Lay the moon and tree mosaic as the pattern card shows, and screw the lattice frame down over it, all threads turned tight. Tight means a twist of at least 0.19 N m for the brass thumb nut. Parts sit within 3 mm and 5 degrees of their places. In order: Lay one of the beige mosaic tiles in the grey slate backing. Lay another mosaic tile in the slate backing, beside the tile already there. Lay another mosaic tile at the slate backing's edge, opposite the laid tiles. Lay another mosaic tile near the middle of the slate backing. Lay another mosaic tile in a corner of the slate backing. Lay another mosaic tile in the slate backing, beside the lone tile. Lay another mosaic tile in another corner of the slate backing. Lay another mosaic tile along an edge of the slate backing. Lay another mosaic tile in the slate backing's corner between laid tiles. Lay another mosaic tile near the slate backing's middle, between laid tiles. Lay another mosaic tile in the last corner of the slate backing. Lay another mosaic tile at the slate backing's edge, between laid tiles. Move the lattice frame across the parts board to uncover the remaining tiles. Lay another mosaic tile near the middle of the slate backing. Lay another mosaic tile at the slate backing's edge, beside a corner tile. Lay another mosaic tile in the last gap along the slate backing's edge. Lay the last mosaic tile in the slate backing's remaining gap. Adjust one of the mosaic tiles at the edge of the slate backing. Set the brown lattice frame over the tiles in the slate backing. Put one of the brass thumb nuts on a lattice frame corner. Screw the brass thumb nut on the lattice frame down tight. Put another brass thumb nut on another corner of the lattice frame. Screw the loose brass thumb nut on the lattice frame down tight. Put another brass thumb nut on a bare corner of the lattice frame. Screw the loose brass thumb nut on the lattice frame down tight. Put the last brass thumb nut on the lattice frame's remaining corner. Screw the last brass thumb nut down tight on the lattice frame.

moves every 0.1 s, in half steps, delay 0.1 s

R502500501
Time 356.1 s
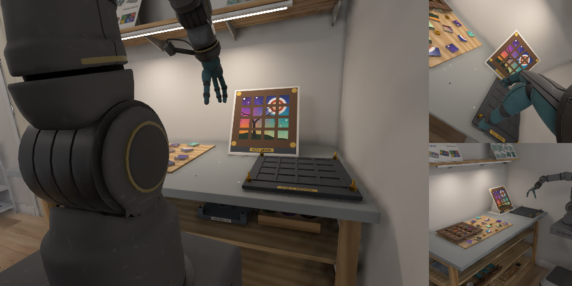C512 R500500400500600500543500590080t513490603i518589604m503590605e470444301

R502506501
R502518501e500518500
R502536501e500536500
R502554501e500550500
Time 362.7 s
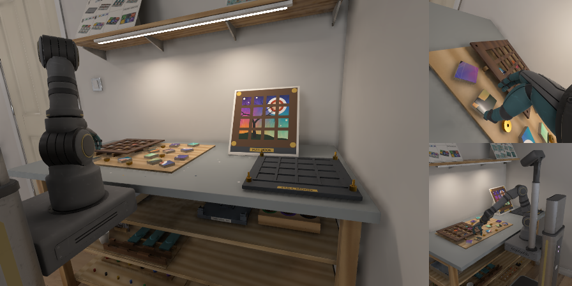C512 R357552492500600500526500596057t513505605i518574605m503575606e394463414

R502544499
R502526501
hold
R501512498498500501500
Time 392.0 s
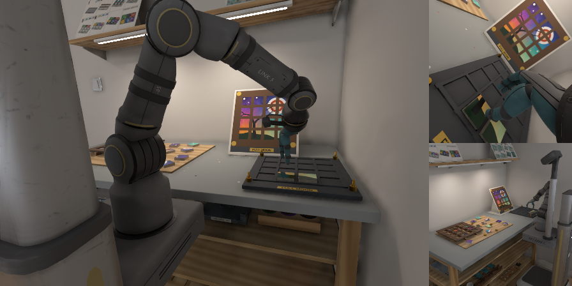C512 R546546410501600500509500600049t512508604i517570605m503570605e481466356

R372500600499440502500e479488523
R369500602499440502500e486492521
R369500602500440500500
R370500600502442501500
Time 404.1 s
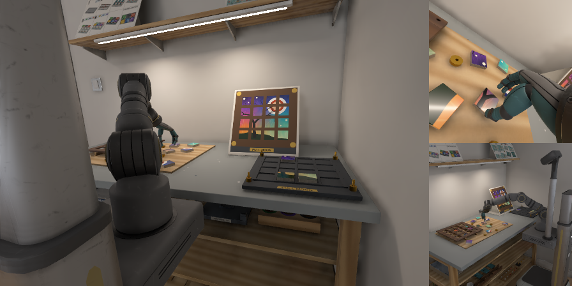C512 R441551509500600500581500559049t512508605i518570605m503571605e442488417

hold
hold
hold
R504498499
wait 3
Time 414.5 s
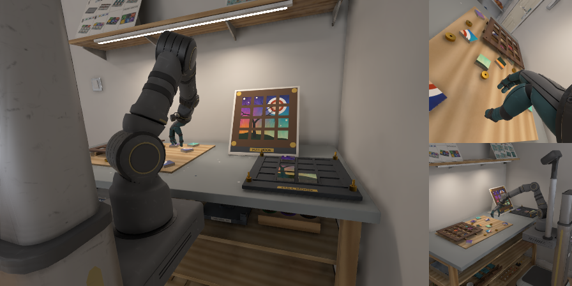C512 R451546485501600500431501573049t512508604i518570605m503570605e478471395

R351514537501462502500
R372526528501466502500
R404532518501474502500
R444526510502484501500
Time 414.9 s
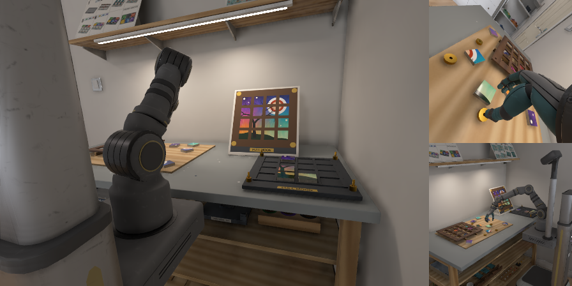C512 R426551491500600500417500555049t512508604i518570605m503570605e473478407

hold
hold
hold
hold
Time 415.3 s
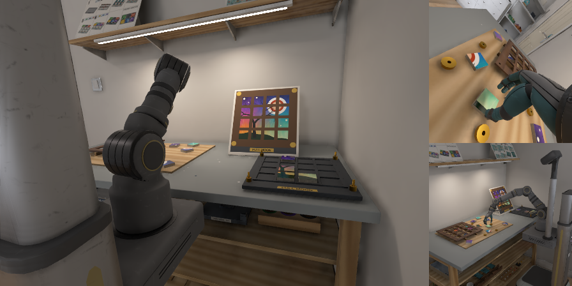C512 R424552491500600501416500554049t512508604i518570605m503570605e472480409

hold
R502498499
hold
R502498499
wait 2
R505512497498500499500t500496500i500505500m500505500
R505526495
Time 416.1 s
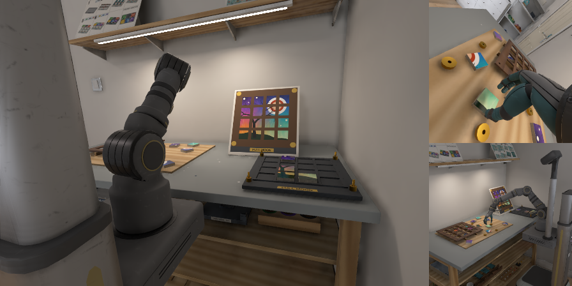C512 R425552491500600500416500554051t512507604i518571605m503571605e472480409

R505536495498500501500
R505536497i500501500
R502524499
hold
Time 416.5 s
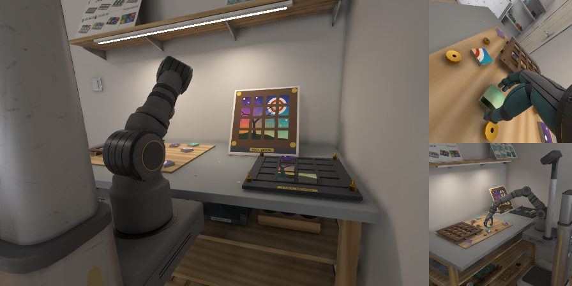C512 R425558490500600499416500554058t512504604i518575605m503575605e474482411

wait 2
Rt500503500i500496500m500497500
Rt500506500i500494500m500495500
hold
Rt500505500i500495500m500495500
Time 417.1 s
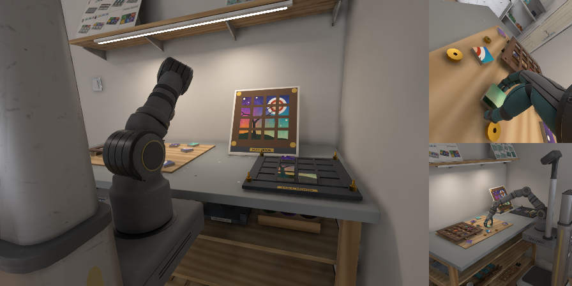C512 R425559490500600499416500554051t512508604i518570605m503571605e474482411

Rt500505500i500495500m500495500
Ri500498500m500495500
Rt500502500m501500500
Rt501507500i500496500m500499500
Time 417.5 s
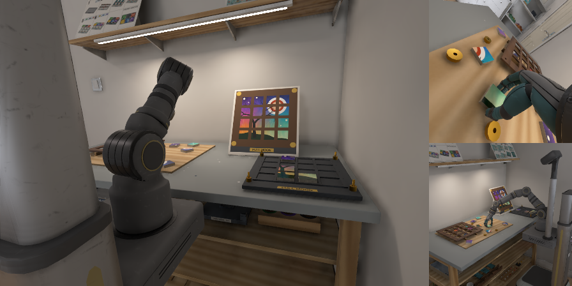C512 R425558490500600499416500554044t513511605i518567605m503568605e474482411

Rt501512499i500493500m500498500
Rt501513498i500492499m500496499
R502496501t501513498i500491499m500495499
R502476501
R507452498502502499500m500495499
R533430494502508499500
R565424489500514500500
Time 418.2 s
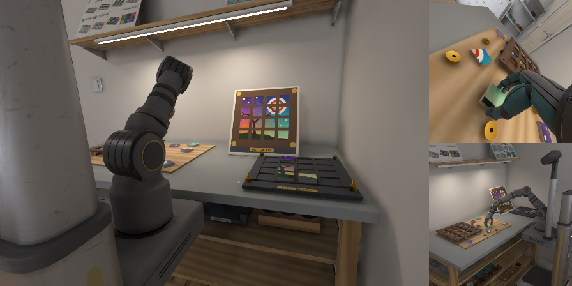C512 R426554490500600500416500554043t513511604i518567605m503568605e473479408

R607442479500522500500
R636470470500528500500
R655492463500534500500
R660500458498534499500
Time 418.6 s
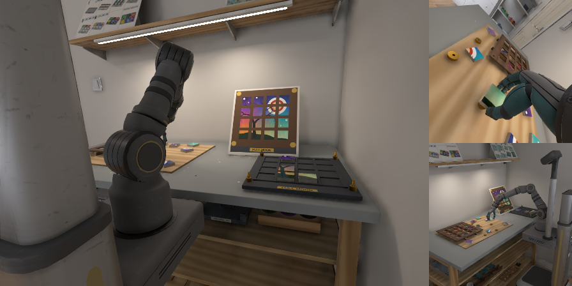C512 R448545485500600501426500568043t513511604i518567605m503568605e478472396

R660500452498534499500
R655500446498534499500
R653498440500534500500
R651500437500534500500
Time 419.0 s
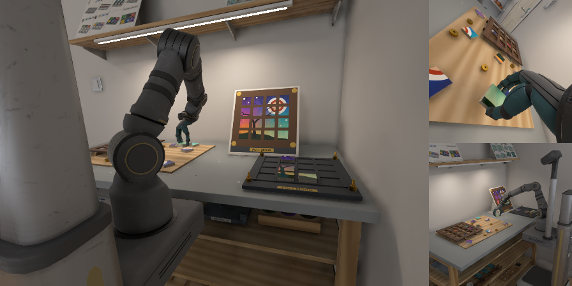C512 R472545477500600500440500580043t513511604i518567605m503568605e481468385

R651500431500534500500
R648500428498534499500
R645498423498534499500
R642498420498532499500
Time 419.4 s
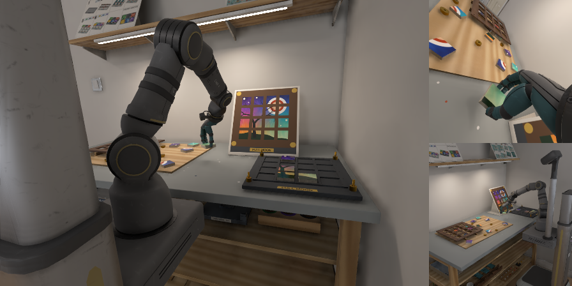C512 R498545465500600501458500591043t513511604i518567605m503568605e483467376

R641500414500532500500
R638500411500534500500
R633500405500534500500
R630498400498534499500
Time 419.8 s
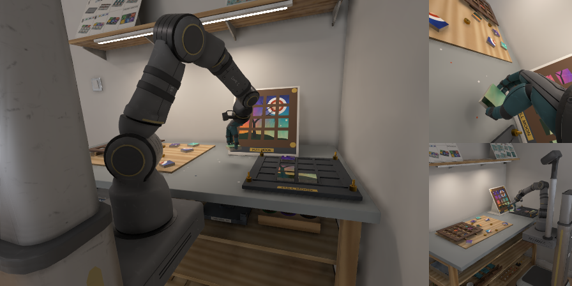C512 R523545449500600501477499597043t513511604i518567605m503568605e485467370

R627500395498534499500
R626500393498534499500
R621500390500534500500
R615500386500534500500
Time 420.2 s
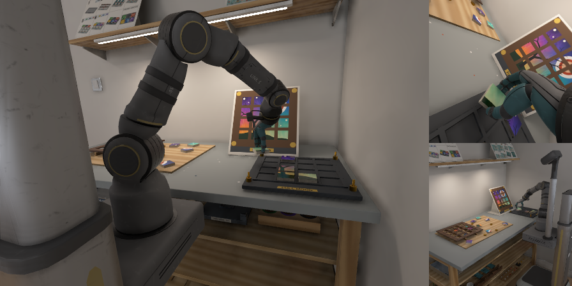C512 R545545431500600500498500600043t513511604i518567605m503568605e489469365

R612500383500534500500
R609500378498534499500
R604506375498534499500
R598514375499534498500
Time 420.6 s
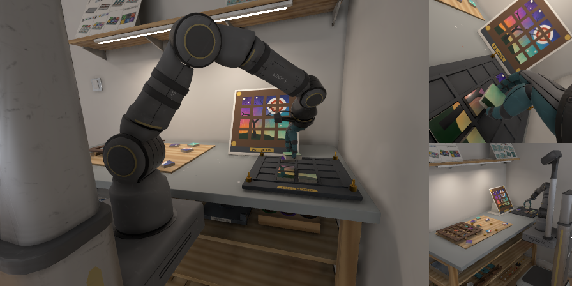C512 R565545409499600500519500598043t513511604i518567605m503568605e494473359

R580526393501530498500
R560534417501524498500
R534526451
R514514479498506499500
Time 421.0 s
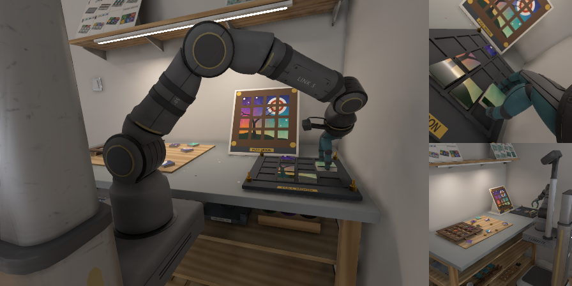C512 R578549391500600501535499594043t513511604i518567605m503568605e499478355

R503502497
R499500502
hold
hold
Rt500513499i499491499
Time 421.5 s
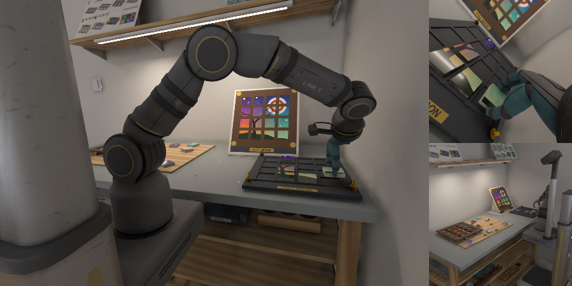C512 R579550389500600500536500593043t513511604i518567605m503568605e499478355

hold
R497500503
hold
hold
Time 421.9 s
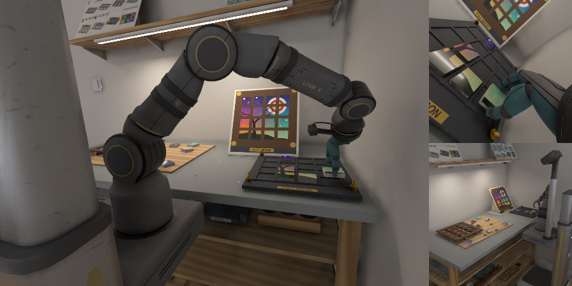C512 R579551390500600500536500593043t513511605i518567605m503567605e499478355

hold
R498514506
R496528507500502500500
R496534507
R497528503e507510489
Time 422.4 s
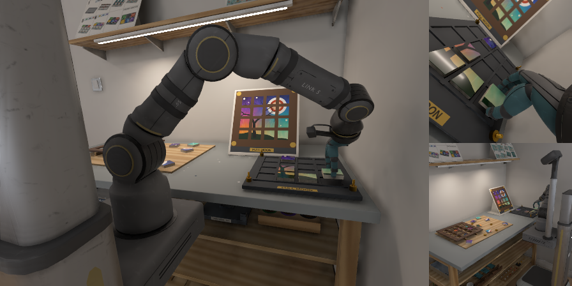C512 R578554390500600500537500593043t513511605i518567605m503567605e500478355

R499516502e507508489
Re504504493
hold
hold
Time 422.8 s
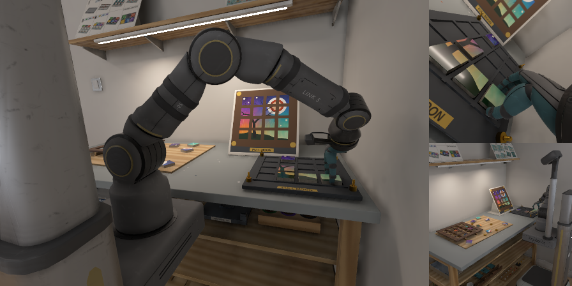C512 R578556391500600500537500593043t513511605i518567605m503567605e500479353

hold
R500500500t500507500i500496500m500498500
Rt500499500i500499500m500499500
Ri500501500m500501500
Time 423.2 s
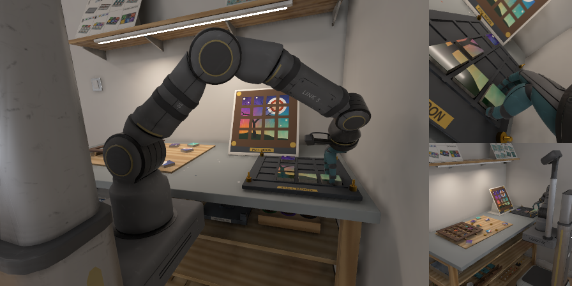C512 R578557390500600500537500593045t512510605i518567606m503568605e500479353

Rt500499500i500502500m500502500
Rt500499500i500503500m500503500
Ri500502500
Rt500499500m500501500
hold
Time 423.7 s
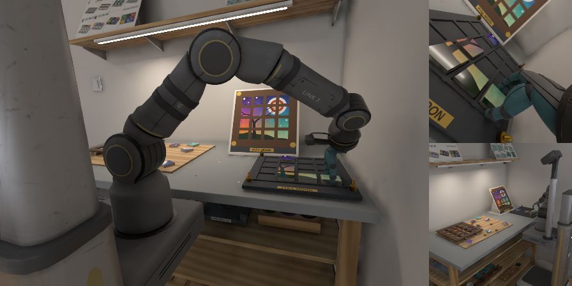C512 R578557390500600500537500593050t512508605i518570605m503571605e500479353

R499498502
R499496502
R499482502
R500460500
R491446512500496500500
R471444532500492500500
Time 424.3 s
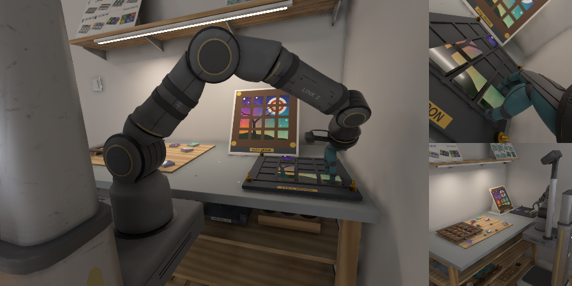C512 R578552390500600500537500593050t512508605i518570605m503571605e499477354

R442458561500484500500
R417476585500478500500
R400490604500472500500
R392498610499470502500
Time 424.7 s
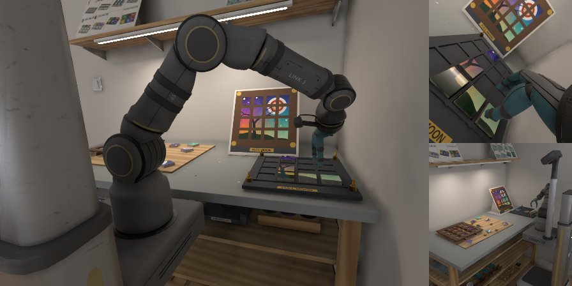C512 R566546404501600500526500597050t512508605i518570605m503571605e491471358

R392498610499470502500
R392500610499470502500
R392500610502470501500
R391500612502470501500
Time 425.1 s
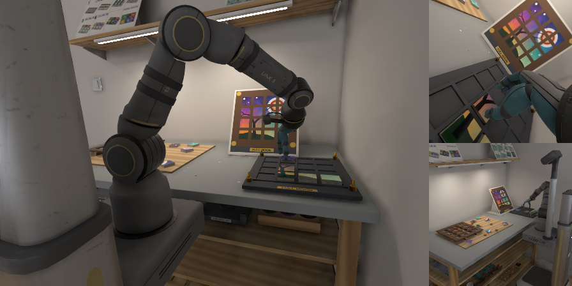C512 R549546421500600500510500600050t512508605i518570605m503571605e485467364

R392498610500470500500
R392498610499470502500
R392500610499470502500
R392500610501470502500
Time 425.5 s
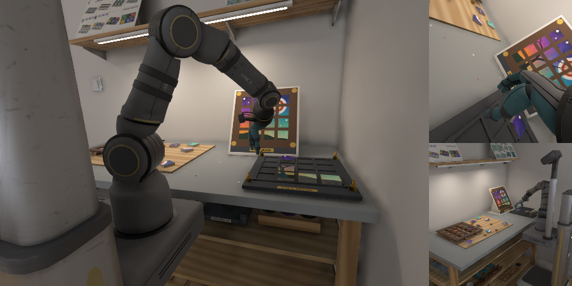C512 R530545441500600500491500600050t512508605i518570605m503571605e482465369

R392500610502470501500
R392498610502470501500
R392498610500470500500
R392500610500470500500
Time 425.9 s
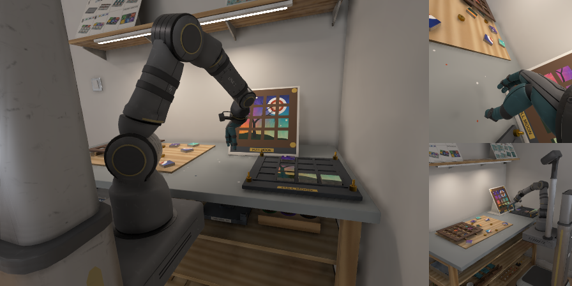C512 R511546460500600500473500596050t512508605i518570605m503571605e483467377

R392500610500470500500
R392500610502470501500
R392498610502470501500
R392498610502470501500
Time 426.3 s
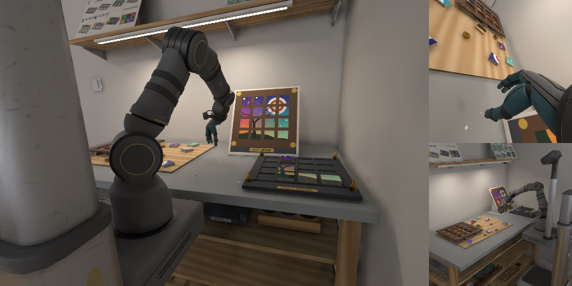C512 R492546480500600499456500590050t512508605i518570605m503571605e486473389

R392502608502470501500
R394510608502470501500
R403522598502474501500
R420532582502478501500
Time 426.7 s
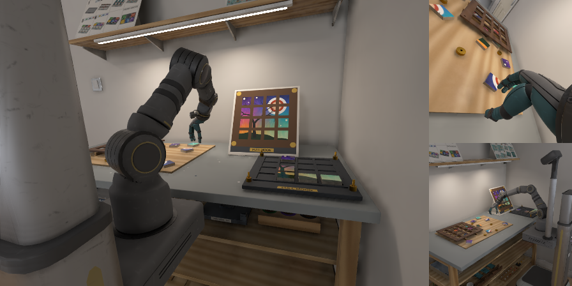C512 R471547501500600499438500579050t512508605i518570605m503571605e484483407

R446532554502486499500
R476520527
R494508509
hold
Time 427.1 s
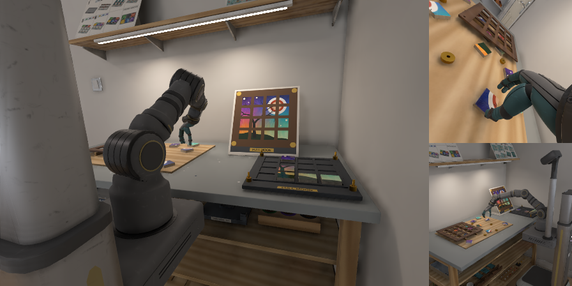C512 R464551508500600500434500575050t512508605i518570605m503571605e481490414

hold
hold
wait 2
R503496497
hold
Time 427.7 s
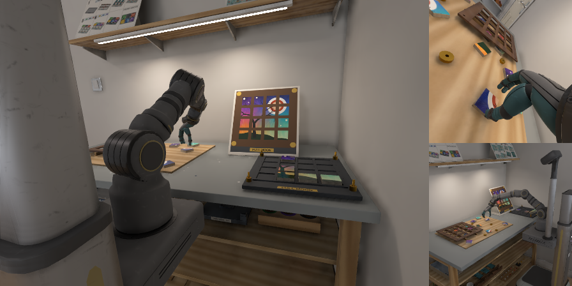C512 R464551508500600500434500575050t512508605i518570605m503571605e481490414

hold
hold
R504514499499498502500t500497500i500504500m500504500
R504530499t500496500
R504540499
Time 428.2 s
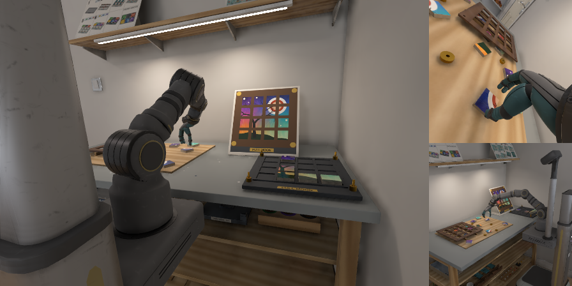C512 R465552508500600500433500574053t512507605i518572606m503572605e482491414

R502538499
R502526499i500501500
hold
hold
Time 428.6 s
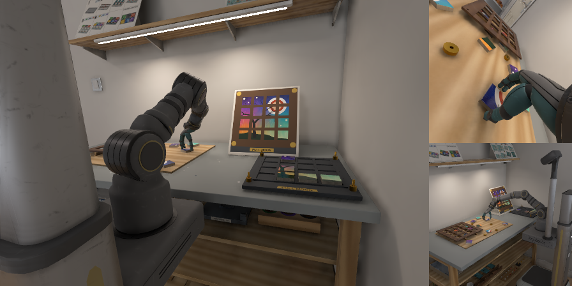C512 R465559508499600500433500574058t512504605i518574606m503574605e483492415

hold
Rt500501500i500498500m500497500
Rt500503500i500496500m500495500
Ri500496500
Ri500496500m500495500
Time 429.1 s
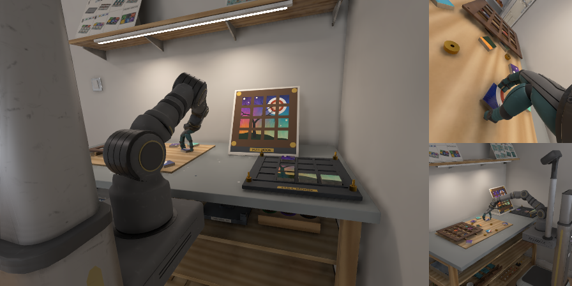C512 R465559508499600500433500574051t512506605i518571606m503570605e483492415

Rt500503500i500496500m500495500
Ri500495500m500495500
Rt500503500i500495500m500495500
Rt500498500i500495500m501500500
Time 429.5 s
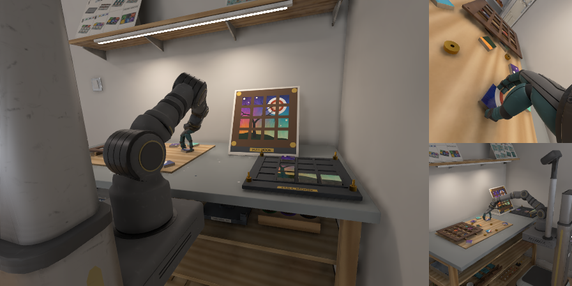C512 R465559508499600500433500574046t513508605i518566606m503566606e483492415

Rt500501500i500499500m500499500
Rt501507499i500497499m500498499
Rt501513499i500495499m500496499
Rt501513499i500493499
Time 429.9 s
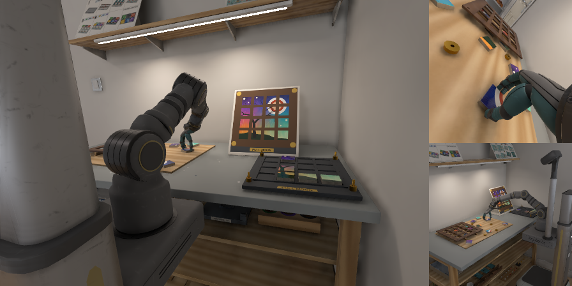C512 R465559508499600500433500574044t513509605i518565605m503565605e483492415

R500494500t500513499i500491499m500494499
R500474500498500499500
R505452497499504498500
R526432486499516498500
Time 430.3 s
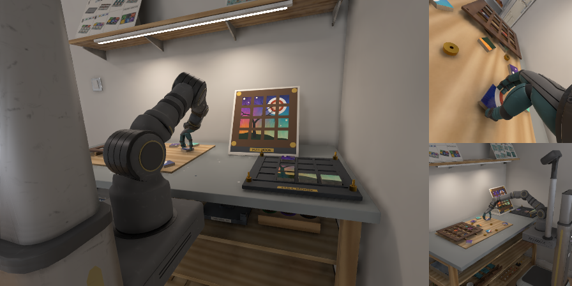C512 R465554508500600499434501575043t513509605i518565605m503565605e482491414

R554426469500534500500
R589442447500556500500
R612466431500574500500
R628486423500584500500
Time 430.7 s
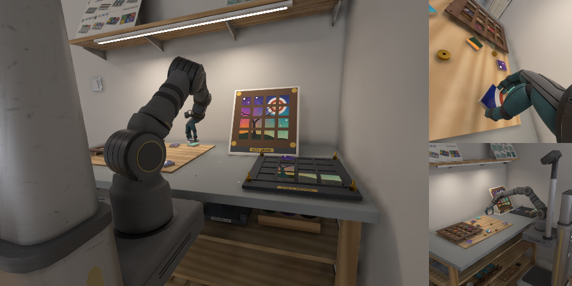C512 R478545500500600500458500591043t513509605i518565605m503565605e482479403

R633496420500586500500
R633498420500586500500
R633498420498586499500
R631498421498586499500
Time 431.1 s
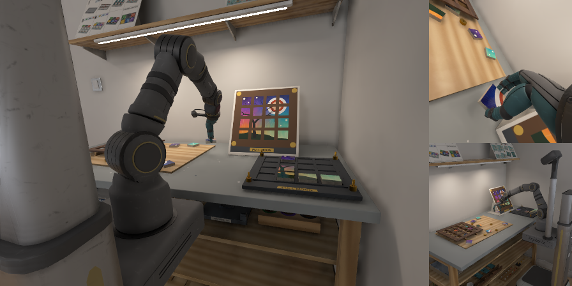C512 R501545486500600500509500600043t513509605i518565605m503565605e477469391

R633498422499588498500
R631498421499588498500
R631498421499586498500
R633498422499586498500
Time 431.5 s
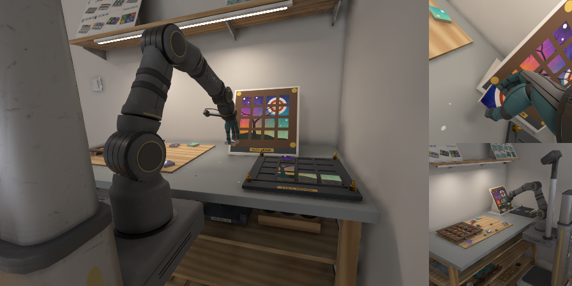C512 R524544472500600500559500581043t513509605i518565605m503565605e471466389

R633500422498586499500
R635500422499588498500
R635498422499588498500
R635498422499588498500
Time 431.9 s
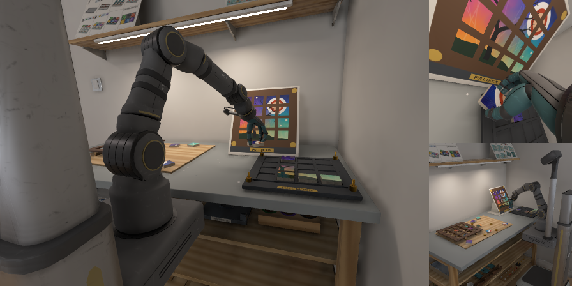C512 R547544457499600500592501540043t512509605i518565605m503565605e472469393

R633500422499586498500
R632506424499586498500
R628514425497584497500
R610526436497572497500
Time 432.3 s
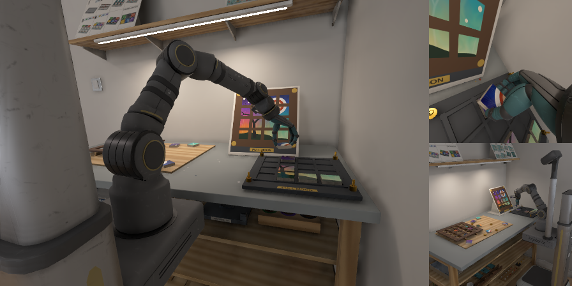C512 R570545443499600500599501488043t512509605i518565605m503565605e480477402

R583534452499556498500
R548528474499532498500
hold
R504504499
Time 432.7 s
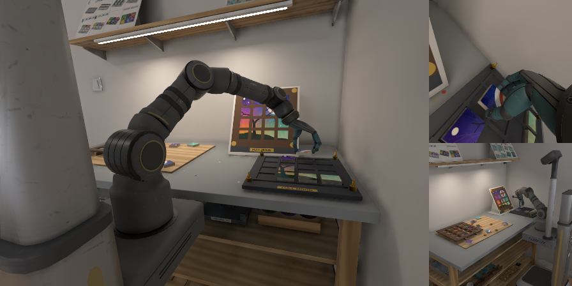C512 R581550436500600500593500463043t512509605i518565605m503565605e488487407

R500500500500500500500
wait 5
R499500502
hold
hold
R503502503500496500500
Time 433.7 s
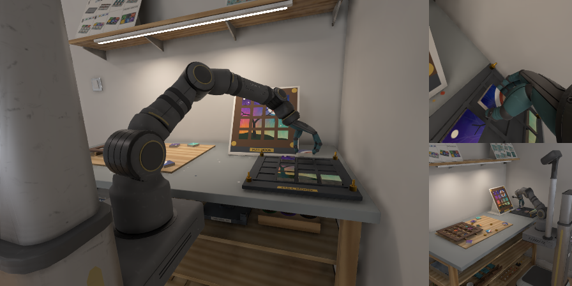C512 R581550437500600499593500463043t512509605i518565605m503565605e488487407

R507506506502494501500
R507520506
R503532503
R500536500
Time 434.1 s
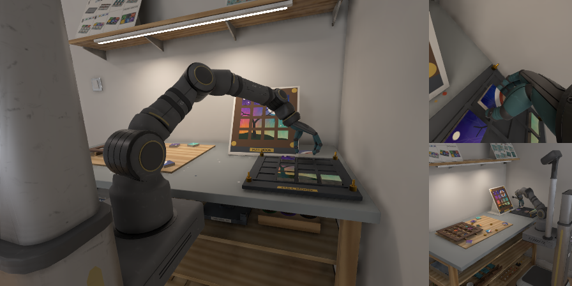C512 R582552437500600500594500466043t512509605i518565605m503565605e489488407

R500530500
R501518498
hold
hold
